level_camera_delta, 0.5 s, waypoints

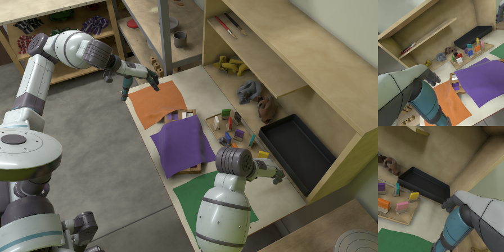R 233 949 475, 0 100 0, 97 0 23, 119, tips 21 -13 152, 30 130 154, 6 130 155. L -207 884 852, 1 100 0, -90 1 -43, 119, tips 21 13 152, 30 -130 154, 6 -130 154. Base. Camera 1088, 0 80 61, 100 0 0

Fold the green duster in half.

R478505474500496500488t500508502i500492501m500492500 L551516439500500501489t500492502i500507501m500506500 B500500500
